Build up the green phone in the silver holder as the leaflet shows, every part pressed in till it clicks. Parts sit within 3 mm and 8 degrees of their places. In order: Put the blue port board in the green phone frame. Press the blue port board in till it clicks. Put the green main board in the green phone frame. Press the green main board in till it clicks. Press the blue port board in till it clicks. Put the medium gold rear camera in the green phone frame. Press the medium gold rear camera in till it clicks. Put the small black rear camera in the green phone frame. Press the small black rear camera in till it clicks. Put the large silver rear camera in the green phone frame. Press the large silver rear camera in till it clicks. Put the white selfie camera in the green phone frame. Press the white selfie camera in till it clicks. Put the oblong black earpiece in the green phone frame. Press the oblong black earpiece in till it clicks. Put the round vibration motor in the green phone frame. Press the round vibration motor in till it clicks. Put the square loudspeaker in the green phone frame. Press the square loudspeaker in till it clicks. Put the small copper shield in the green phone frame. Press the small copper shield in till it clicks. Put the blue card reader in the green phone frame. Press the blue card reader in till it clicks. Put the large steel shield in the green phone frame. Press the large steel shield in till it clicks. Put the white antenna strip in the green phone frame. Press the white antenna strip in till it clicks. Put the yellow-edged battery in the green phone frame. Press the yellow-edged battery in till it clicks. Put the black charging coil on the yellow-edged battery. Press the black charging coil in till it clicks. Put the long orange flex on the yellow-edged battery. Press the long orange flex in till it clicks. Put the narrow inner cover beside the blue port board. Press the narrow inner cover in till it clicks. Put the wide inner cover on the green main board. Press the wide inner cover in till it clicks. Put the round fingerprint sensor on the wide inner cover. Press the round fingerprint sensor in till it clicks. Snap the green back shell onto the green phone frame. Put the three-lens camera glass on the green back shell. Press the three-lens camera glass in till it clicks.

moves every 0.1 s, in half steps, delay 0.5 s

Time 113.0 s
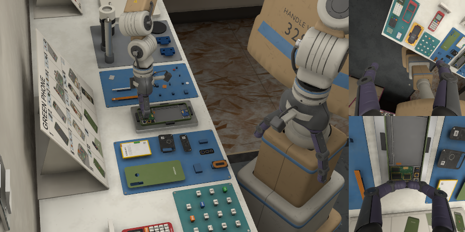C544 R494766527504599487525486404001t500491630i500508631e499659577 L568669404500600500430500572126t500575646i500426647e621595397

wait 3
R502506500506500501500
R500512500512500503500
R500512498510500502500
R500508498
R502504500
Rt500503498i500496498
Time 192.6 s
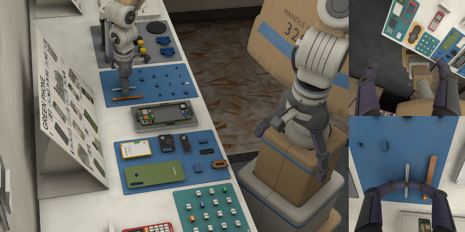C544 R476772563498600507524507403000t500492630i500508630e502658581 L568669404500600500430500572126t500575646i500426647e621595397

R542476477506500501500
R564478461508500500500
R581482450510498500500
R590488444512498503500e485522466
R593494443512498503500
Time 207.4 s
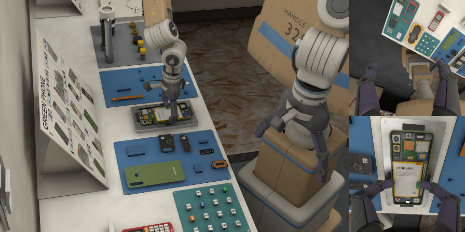C544 R514768532498600500474500597050t500467633i500533634e498662572 L568669404500600500430500572126t500575646i500426647e621595397

R502486500500514500500i500500499
R504492501500532500500
R504496501500550500500
R502498498500564500500i500501500
R502498498500572500500
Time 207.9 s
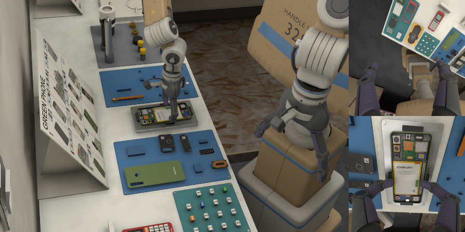C544 R513766532498600500475500597052t500465635i500534636e498661572 L568669404500600500430500572126t500575646i500426647e621595397

R502496498500576500500e495498493
R502496500500576498500
R502498500498576500500
R502498500500578500500
R502496500500576500500
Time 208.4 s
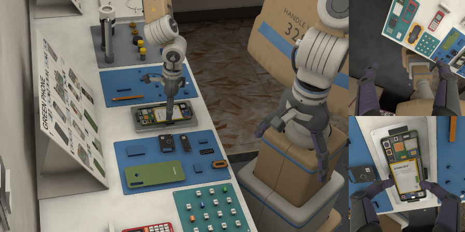C544 R514765532498600500507500600053t500465634i500534635e498661573 L568669404500600500430500572126t500575646i500426647e621595397

R502496498500568500500
R502498498498560500500
R502498498498546500500
R502496500500532500500
R502496500500522500500
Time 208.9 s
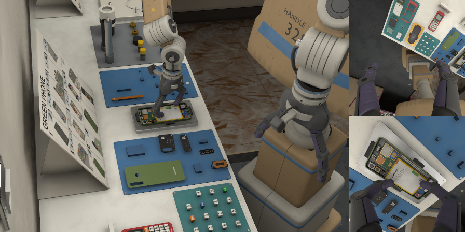C544 R513765532499600501570500572054t500465634i500535635e498661573 L568669404500600500430500572126t500575646i500426647e621595397

R504498501500512500500
hold
hold
hold
hold
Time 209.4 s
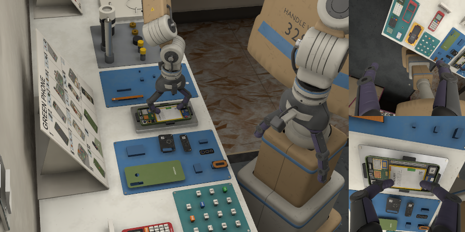C544 R513765532500600500595500531054t500465634i500535635e498662573 L568669404500600500430500572126t500575646i500426647e621595397

hold
R502506500500502500500
R500514500
R500514500
R502508498
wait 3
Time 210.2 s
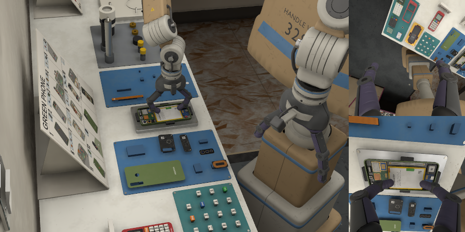C544 R513765532500600500597500526054t500465634i500535635e498662573 L568669404500600500430500572126t500575646i500426647e621595397

hold
hold
R502498500
R500498500500502500500
hold
hold
Rt500499500
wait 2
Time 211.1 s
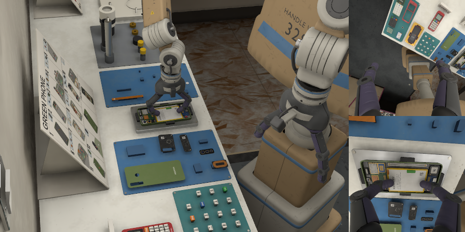C544 R513768532500600500597500525054t500465634i500535635e499663573 L568669404500600500430500572126t500575646i500426647e621595397

R502504500
R502510500
R502512502
R502514502
R502516502t500499502
R502518502
Rt500498503i500499503
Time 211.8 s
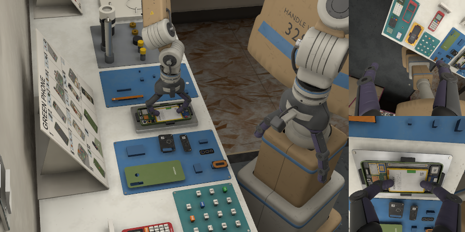C544 R513768532500600500597500524054t500465633i500535634e499663573 L568669404500600500430500572126t500575646i500426647e621595397

Rt500498504
Ri500498504
Rt500498505i500498505
hold
R502510502t500499504i500498505
R502502502
R502492502
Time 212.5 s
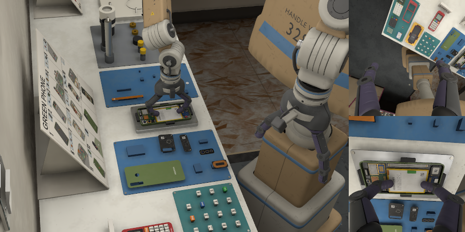C544 R513769532500600500597500524055t500465632i500536632e499664573 L568669404500600500430500572126t500575646i500426647e621595397

R504482499t500503498i500495497
R521478480503500503500t500507496i500491497
R538480457505500503500t500519491i500474489
R560482432510500502500t500500498i500500497e482544387
R575486414514500503500t500496499i500506498e485548339
R582490399516500503500e499536293
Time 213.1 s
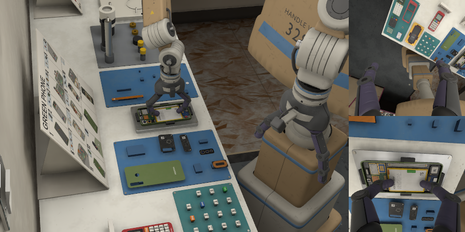C544 R513768532500600500597500524054t500465635i500535636e499663573 L568669404500600500430500572126t500575646i500426647e621595397

R584494398518500504500e522510275
R587500396517502506500e549490273
R583504404517502506500e575478304
R577508411514500503500e587472339
R569510419512500503500e589478376
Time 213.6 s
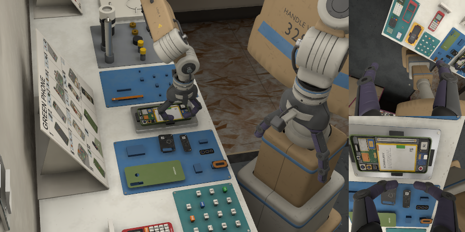C544 R524764519499600506597500524036t500472630i500524630e495670553 L568669404500600500430500572126t500575646i500426647e621595397

R552510440508500502500e572496424
R538508457506500501500
R524506475
R515504487502500500500
R507502495
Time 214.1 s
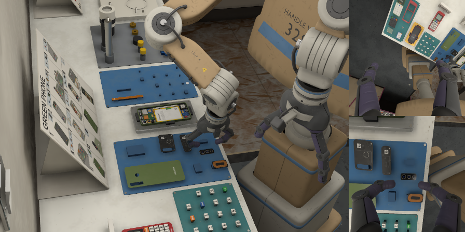C544 R544765494495598520597500523045t500469630i500531630e509669501 L568669404500600500430500572126t500575646i500426647e621595397

hold
hold
hold
hold
hold
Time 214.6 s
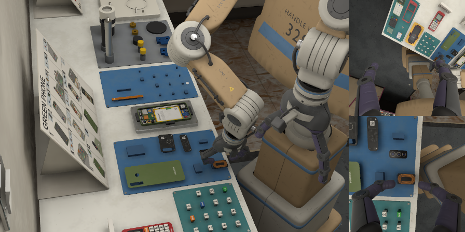C544 R553767483493596525597501523045t500469630i500531630e522669488 L568669404500600500430500572126t500575646i500426647e621595397

hold
R499498504
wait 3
R497508503
R495516503
R497518503
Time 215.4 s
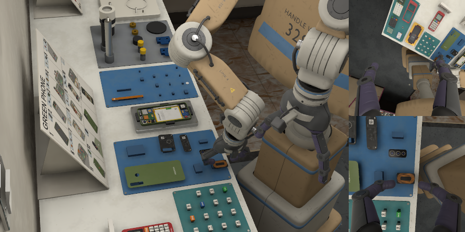C544 R553767483493596526597500523045t500469630i500531630e522669488 L568669404500600500430500572126t500575646i500426647e621595397

R500514502498500500500
R502510502
hold
hold
Rt500503500i500495500
hold
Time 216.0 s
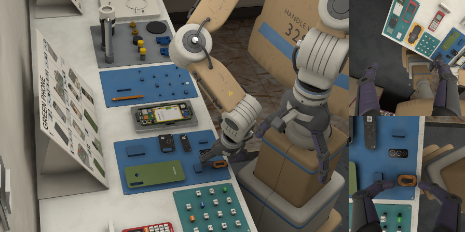C544 R552771483493596526597500523045t500469630i500531630e523671489 L568669404500600500430500572126t500575646i500426647e621595397

Rt500505500
Rt500503499i500499499
Rt500504498i500498498
hold
Rt500506498i500497499
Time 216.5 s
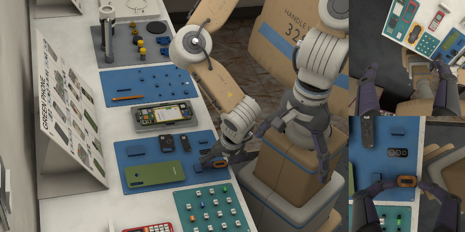C544 R552772483494597525597500523043t500470630i500529630e523672489 L568669404500600500430500572126t500575646i500426647e621595397

R504498501
hold
hold
R505490503
R505482503
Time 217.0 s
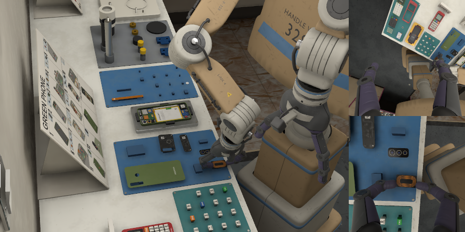C544 R552772483494597525597500523038t500471630i500525629e523672490 L568669404500600500430500572126t500575646i500426647e621595397

R504476501i500496499
R499474504t500504499
R483474521i500494498
R467478540
R449482562500498498500
R435484578
R425486590502496500500e427476572
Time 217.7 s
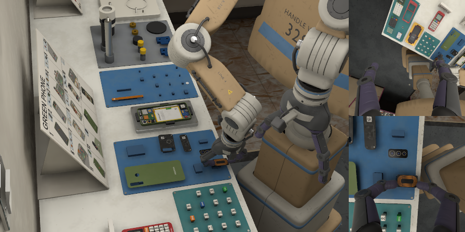C544 R552769483494597525597500523037t500473630i500527630e522670489 L568669404500600500430500572126t500575646i500426647e621595397

R422490593e431474581
R422496593502496500500e437478590
R424502592
R430504583e456492605
R444506569500498500500e470496598
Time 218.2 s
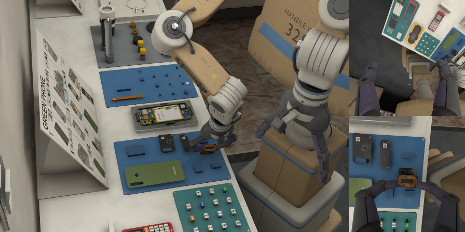C544 R542764495494597525597500524037t500473630i500527630e509666498 L568669404500600500430500572126t500575646i500426647e621595397

R457508556e484502582
R467506540500498502500e492506564
R480504524e497506540
R491502512
R499500506
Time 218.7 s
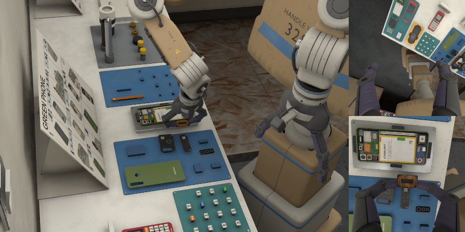C544 R522764518493597525596500527037t500473630i500527630e494662523 L568669404500600500430500572126t500575646i500426647e621595397

hold
hold
hold
hold
hold
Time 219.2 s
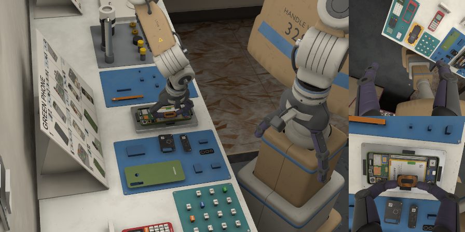C544 R514766528493597525596500528037t500473630i500527630e492662538 L568669404500600500430500572126t500575646i500426647e621595397

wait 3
R503496497
hold
hold
R504498501
hold
hold
R500502500504500501500
R498508498505502503500
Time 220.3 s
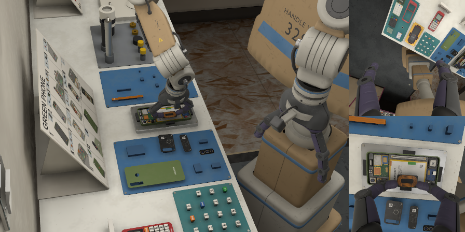C544 R514766527493597525596500528037t500473630i500527630e492662538 L568669404500600500430500572126t500575646i500426647e621595397

R500510498
R502506500
R502502500
R502500500t500502500i500495498
Rt500501500i500498499
Rt500499500i500501500
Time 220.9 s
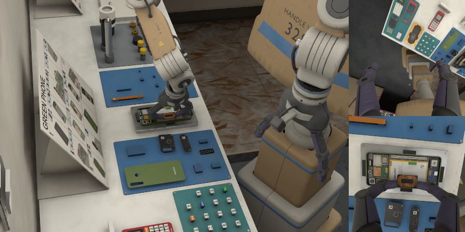C544 R514768527492596527596500527037t500473630i500527630e492663536 L568669404500600500430500572126t500575646i500426647e621595397

Rt500497499i500504500
Rt500496500
hold
Rt500498500
hold
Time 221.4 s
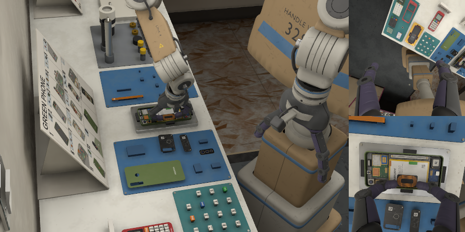C544 R514769527492596527596501527037t500473631i500527630e493664535 L568669404500600500430500572126t500575646i500426647e621595397

hold
R502494500i500500501
R502490500
R502484500
R504480501t500508500i500494500
R503484503491500496500t500514500i500488500
R503492503481500494500t500513500i500488500
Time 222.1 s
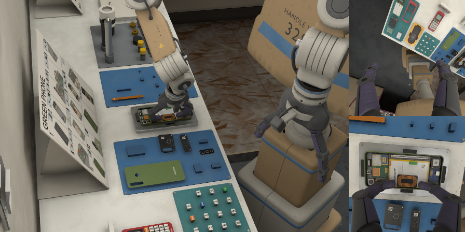C544 R514769527492596527596501527045t500469630i500531630e493664536 L568669404500600500430500572126t500575646i500426647e621595397

R503496505473502492500t500509500i500489500
R503496507471502491500t500497499i500498498
R501496506473502492500t500497500i500496500
R502496502479502495500t500499500i500495500
R502496500486500497500t500504500i500496500
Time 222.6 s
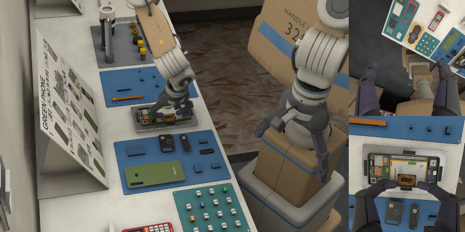C544 R514766528493596525596500527034t500475630i500526631e492662538 L568669404500600500430500572126t500575646i500426647e621595397

R502496500492500498500t500505500i500495500
Rt500505500i500495500
Rt500504500
Rt500504500i500495500
Rt500504500i500495500
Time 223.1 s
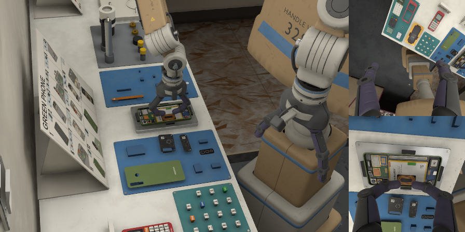C544 R514766528499600504597500526020t500480630i500516631e492658559 L568669405500600500430500572126t500575646i500426647e621595397

Rt500504500i500495500
Rt500504500i500496500
Rt500504500
Rt500504500
Rt500500499i500498499
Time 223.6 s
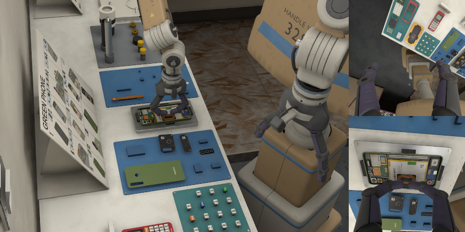C544 R514766528500600500597500526006t500487630i500509631e493657563 L568669404500600500430500572126t500575646i500426647e621595397

Rt500502498i500495497
R502500500
R502508500i500496498
R502516500
R502514500
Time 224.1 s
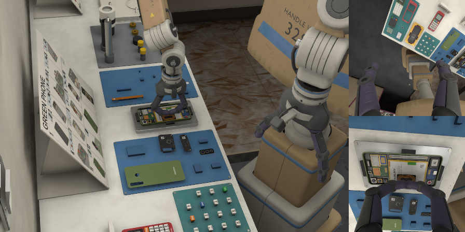C544 R514766528500600500597500526000t500491631i500505631e493657563 L568669404500600500430500572126t500575646i500426647e621595397

R502510500
R504508499
R504510499t500503499i500495498
R502514500t500503499i500495498
R502516500
R502518500
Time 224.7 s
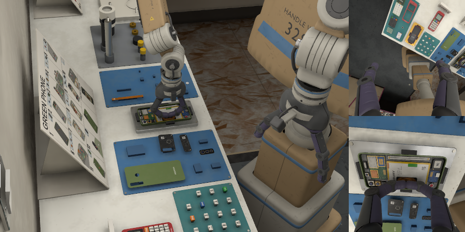C544 R514769528500600500597500526000t500492630i500505631e493659562 L568669404500600500430500572126t500575646i500426647e621595397

R502518500
hold
hold
R504508501
R504498501t500500502i500498502
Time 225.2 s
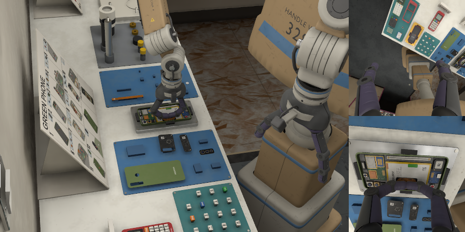C544 R514770528500600500597500526000t500492628i500504628e493660562 L568669404500600500430500572126t500575646i500426647e621595397

R504488501t500496502i500505502
R502476502500504500500t500494502i500510502
R492474508502516500500t500495501
R480478516506532501500
R464484525508550500500
R452486532510564500500e498480510
R447488537513574499500
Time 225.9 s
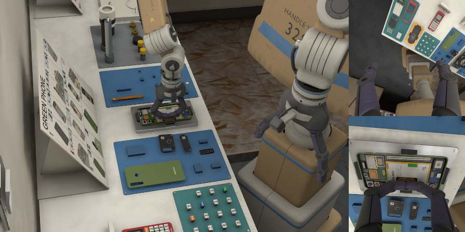C544 R514769528500600500597500526000t500491629i500505630e493659562 L567669404500600500430500572126t500575646i500426647e621595397

R444492539513578497500
R444494539513578495500
R444498539513578495500
R442502538512576492500
R442506540510576492500
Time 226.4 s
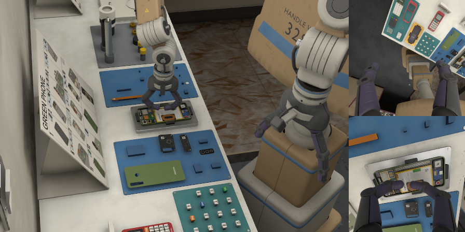C544 R506765533501600505600500492012t500486630i500514630e493655566 L568669404500600500430500572126t500575646i500426647e621595397

R449506538506570491500
R459506530506558493500
R468506524503546495500
R478506516503532497500
R487504511502520498500
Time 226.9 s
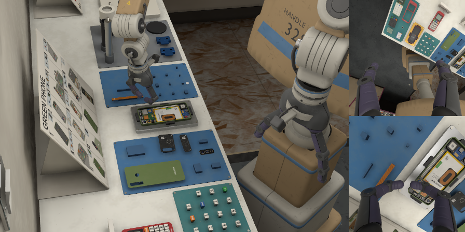C544 R492764544513598512571500429012t500486630i500514630e494653568 L568669404500600500430500572126t500575646i500426647e621595397

R494502507500510500500
R500500502500504500500
hold
hold
hold
